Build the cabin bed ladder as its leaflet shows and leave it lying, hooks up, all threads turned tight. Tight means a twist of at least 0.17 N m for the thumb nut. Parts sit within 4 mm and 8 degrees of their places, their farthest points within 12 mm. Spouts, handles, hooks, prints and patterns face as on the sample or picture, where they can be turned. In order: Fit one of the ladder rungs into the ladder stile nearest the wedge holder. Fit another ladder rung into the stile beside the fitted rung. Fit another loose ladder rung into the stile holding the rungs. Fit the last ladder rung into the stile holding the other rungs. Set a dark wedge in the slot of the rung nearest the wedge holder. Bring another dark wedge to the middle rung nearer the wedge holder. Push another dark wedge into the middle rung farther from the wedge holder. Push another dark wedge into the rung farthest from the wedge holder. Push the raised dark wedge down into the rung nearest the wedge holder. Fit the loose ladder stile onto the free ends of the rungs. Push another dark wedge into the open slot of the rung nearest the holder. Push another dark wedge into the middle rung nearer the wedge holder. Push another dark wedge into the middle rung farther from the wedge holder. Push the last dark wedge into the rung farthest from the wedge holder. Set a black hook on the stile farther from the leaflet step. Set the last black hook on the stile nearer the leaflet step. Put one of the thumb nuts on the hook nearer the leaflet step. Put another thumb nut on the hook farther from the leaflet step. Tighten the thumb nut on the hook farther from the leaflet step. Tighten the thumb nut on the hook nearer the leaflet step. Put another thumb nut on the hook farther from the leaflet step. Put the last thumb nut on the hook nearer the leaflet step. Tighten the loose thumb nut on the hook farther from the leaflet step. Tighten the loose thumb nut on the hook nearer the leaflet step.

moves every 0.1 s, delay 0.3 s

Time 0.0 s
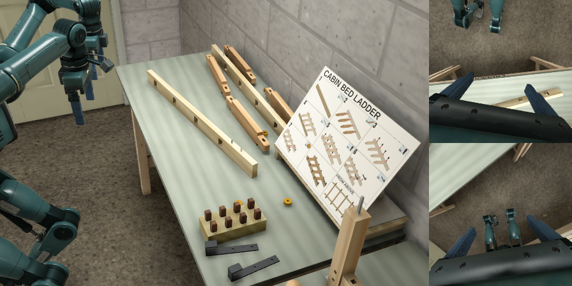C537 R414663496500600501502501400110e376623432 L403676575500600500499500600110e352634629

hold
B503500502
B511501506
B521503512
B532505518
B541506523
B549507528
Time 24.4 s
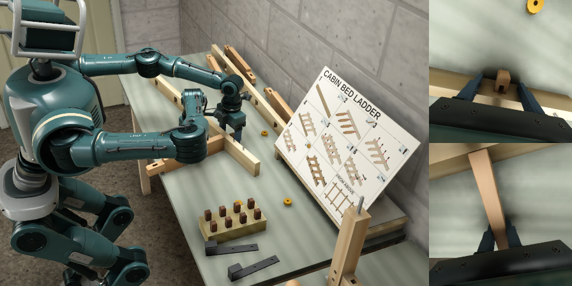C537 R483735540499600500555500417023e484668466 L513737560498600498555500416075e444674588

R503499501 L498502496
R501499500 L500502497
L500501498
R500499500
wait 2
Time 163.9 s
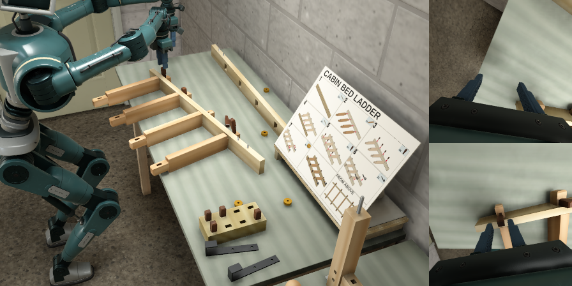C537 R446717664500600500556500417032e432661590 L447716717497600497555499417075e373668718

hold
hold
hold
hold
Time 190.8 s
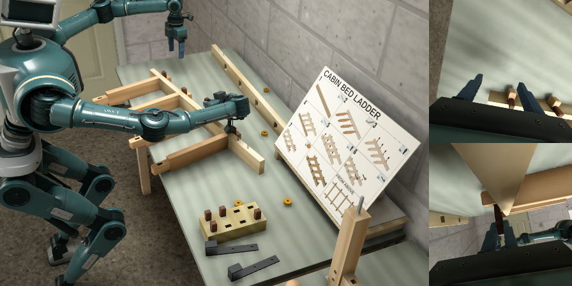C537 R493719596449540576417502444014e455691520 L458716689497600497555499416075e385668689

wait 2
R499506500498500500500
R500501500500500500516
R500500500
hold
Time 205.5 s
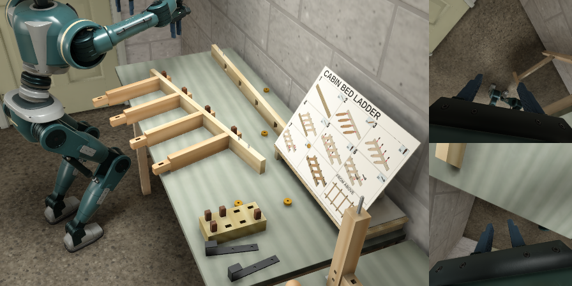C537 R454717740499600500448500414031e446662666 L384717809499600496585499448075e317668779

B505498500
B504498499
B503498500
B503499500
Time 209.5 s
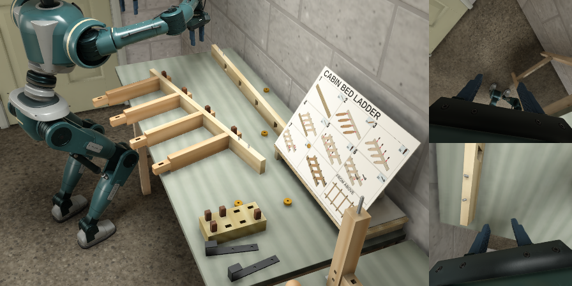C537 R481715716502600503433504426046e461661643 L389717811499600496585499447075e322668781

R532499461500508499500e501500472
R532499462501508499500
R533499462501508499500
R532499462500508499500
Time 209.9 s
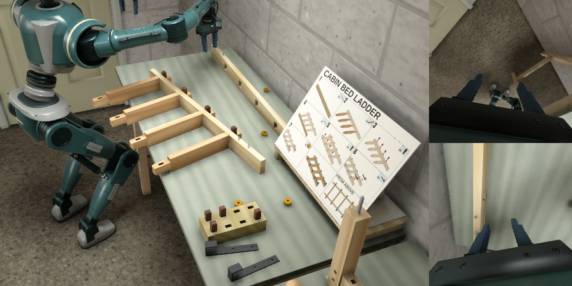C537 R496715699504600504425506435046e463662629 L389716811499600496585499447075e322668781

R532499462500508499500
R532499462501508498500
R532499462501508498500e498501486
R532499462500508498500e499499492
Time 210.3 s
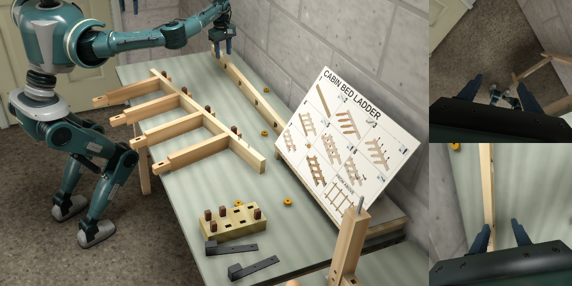C537 R510715681506600505417508445046e464664619 L389716811499600496585499447075e322668781

R532499462500507498500e499501494
R532500462501507499500e500501499
R530502465501507499500
R522505475500506498500
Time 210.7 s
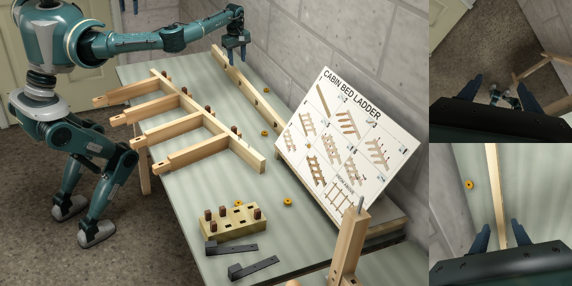C537 R525714664509599505411510455046e463664613 L388717811499600496585499447075e322668781

R513508485
R506506493
R502502499500501500500
R500500501
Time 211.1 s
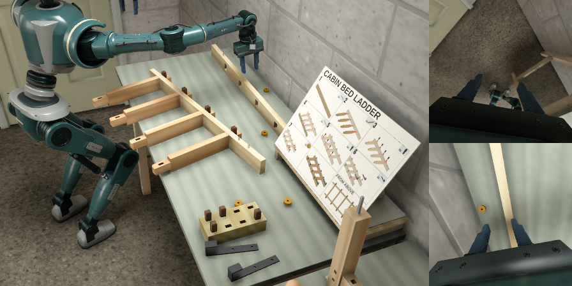C537 R536716651511599505408512464046e463666613 L389716811499600496585499447075e322668781

hold
hold
hold
R495508497
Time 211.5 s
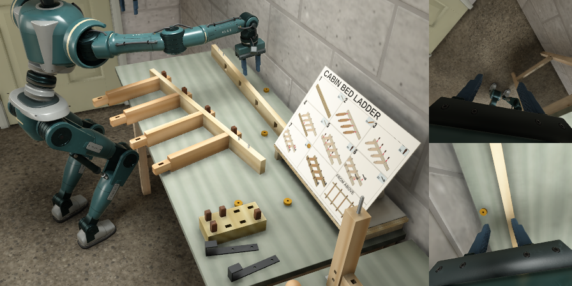C537 R537717650511599505407512465046e463666614 L389716811499600496585499447075e322668781

R490517494
R490522493
R491524494
R495524497
R499524499
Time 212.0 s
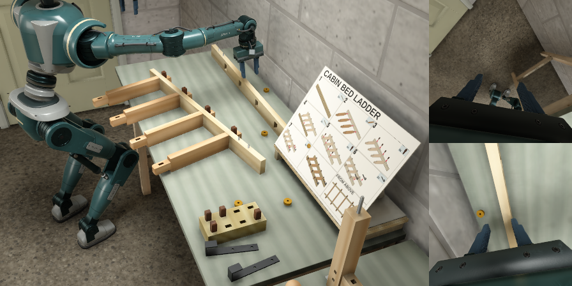C537 R535721649511599505407512465046e463668610 L389716811499600496585499447075e322668781

R502520501
R502517501
R501509501
hold
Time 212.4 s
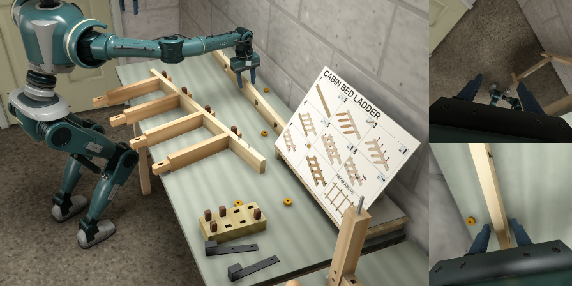C537 R532731647511599505407512465046e462672605 L389716811499600496585499447075e322668781

R500500500
R500500500500500500460
R500500500500500500460
R500500500500500500460
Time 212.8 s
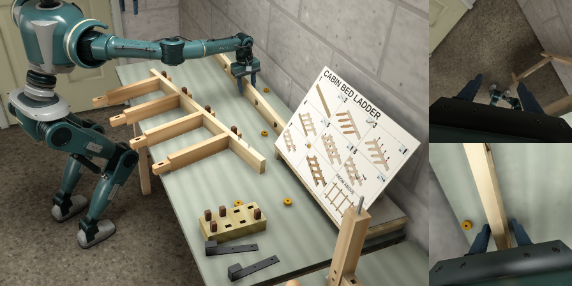C537 R533736647511599505407512465046e463673607 L389716811499600496585499447075e322668781

R500500500500500500466
hold
hold
hold
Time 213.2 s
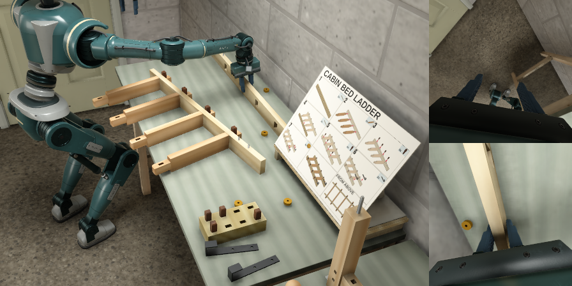C537 R533736647511599505407512465022e463673607 L389716811499600496585499447075e322668781

hold
R500492500
R500482500
R500469500e499486499
R500459500
R500457501
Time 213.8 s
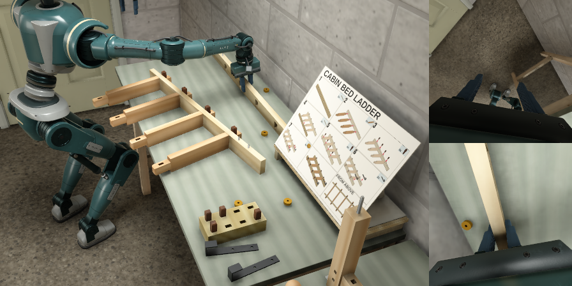C537 R533735647511599505407512465021e463673607 L389717811499600496585499447075e322668781

R500461501
R500470500
R500480500
R500490500
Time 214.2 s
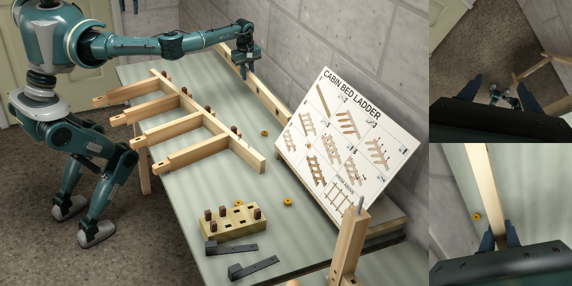C537 R533720647511599505407512465021e462667607 L389716811499600496585499447075e322668781

hold
hold
B499500500
B492503500
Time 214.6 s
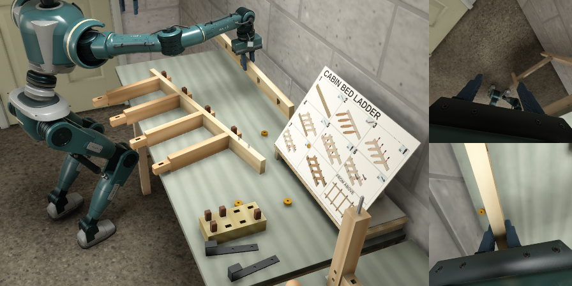C537 R533711647511599505407512465021e462664608 L389716811499600496585499447075e322668781

B480509500
B467516501
B456521501
B450523501
B449523500
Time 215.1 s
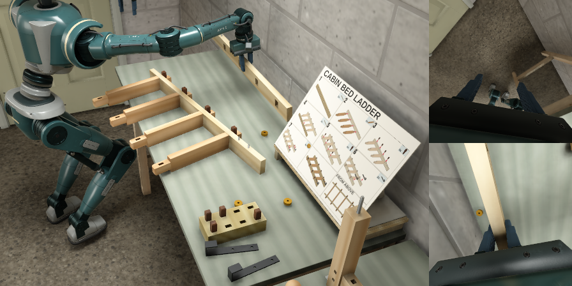C537 R530711645511599505407512465021e458665606 L385717809498600496585500447075e318668779

B453522500
B460519501
B471513501
B485507500
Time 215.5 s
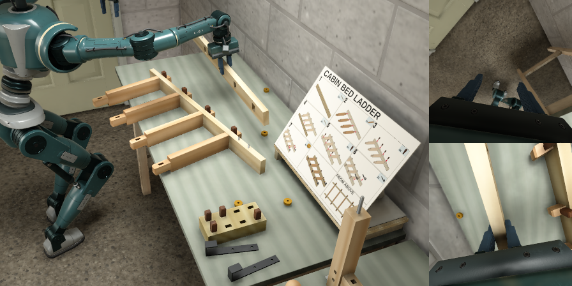C537 R508711638511599505407512465021e437665598 L363716801499600496585499448075e296668771

B496500498
B500494494
B499489488
B497485482
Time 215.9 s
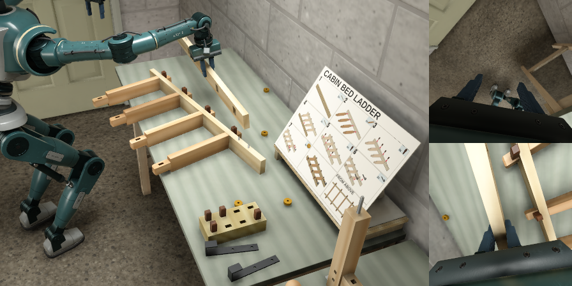C537 R493710632512599505407513464021e423665593 L348716796499600497585499448075e281668765

B495480477
B494476472
B493473467
B492470463
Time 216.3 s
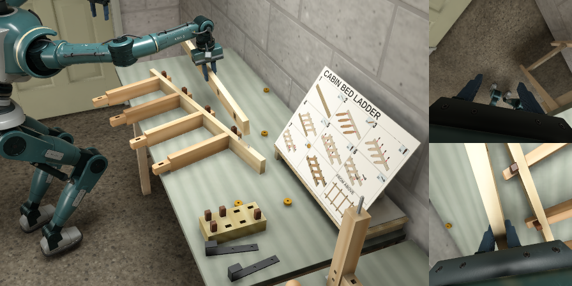C537 R496711623511599504406512468021e424665586 L356717791499600496583499445075e289668763

B491467461
B491465459
B491465458
B491465458
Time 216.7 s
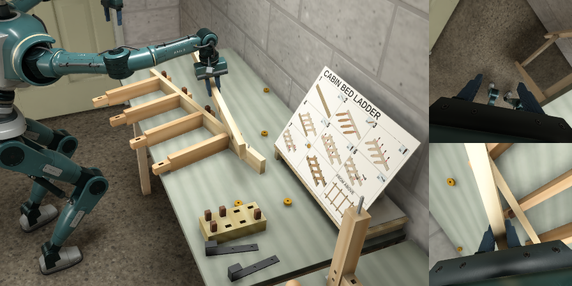C537 R499711592512599503403512477021e424665563 L377717774498600497577499437075e307668752

B491466460
B492468462
B492471465
B493473468
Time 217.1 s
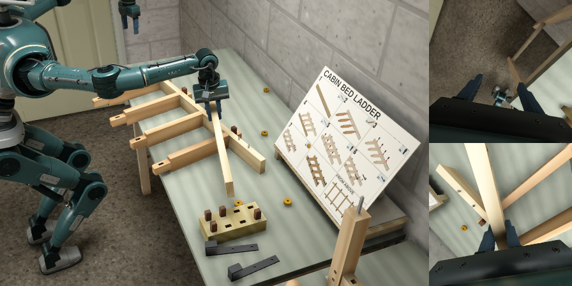C537 R499711552512599502401512490021e420665533 L402717748498600497569499427075e330668736

B494477472
B496481477
B497486483
B498491489
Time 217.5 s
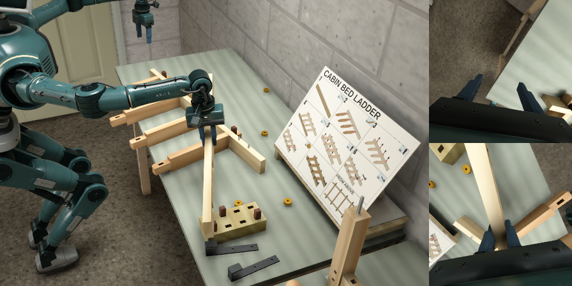C537 R495711515512599500401512502021e413665503 L422716721497600497559500419075e350668717

B499496495
hold
hold
hold
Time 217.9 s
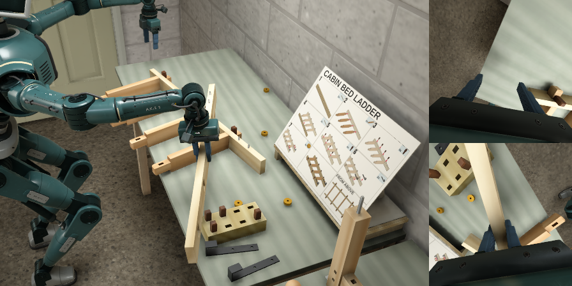C537 R492711502512599500401512507021e411665496 L428716711497600498555500417075e355668711

hold
R497497512500496500500
R495496526500492500500
R493496540500488500500
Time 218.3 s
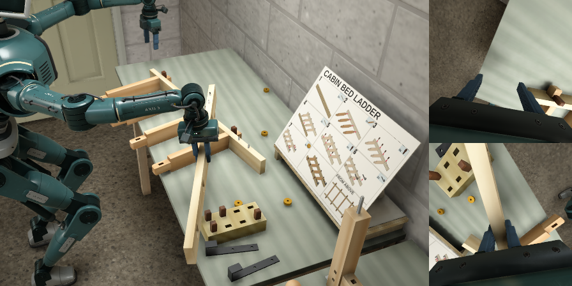C537 R492711501512599500401512507021e411665496 L428717711497600497555499417075e355668711

R491498549501486501500
R490499554501485501500
R490498554501485501500e506495510
R490498553501484500500e509494513
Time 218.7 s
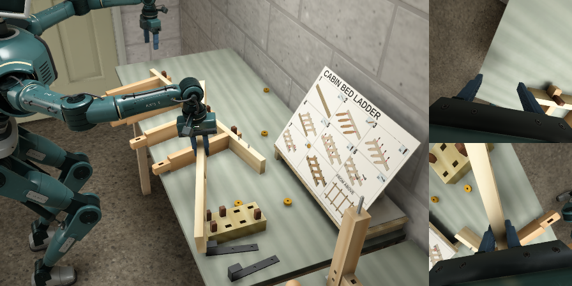C537 R490710512512599500401512496021e410664495 L429717711497600497555499417075e355668711

R490498553501484500500e509494515
R490498553500484501500
R490498554500485501500
R489499553500485500500
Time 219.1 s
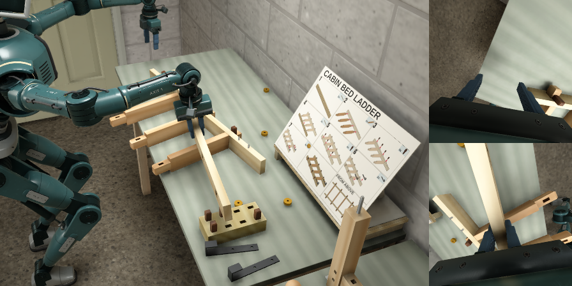C537 R486710535511599503405511472021e413663500 L429717711497600497555499417075e355668711

R490498552501485500500
R490498553501484501500
R490498553500485501500e511495533
R489498553500485500500e510495534
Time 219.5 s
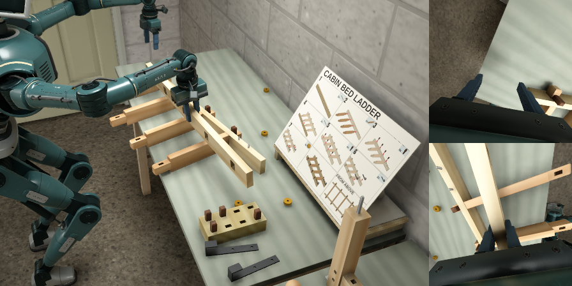C537 R481710559509599505414510450021e418662509 L429717711497600497555499417075e355668711

R489498553500484500500e509496537
R490499552500484500500
R490499550500484500500
R491498543500483500500
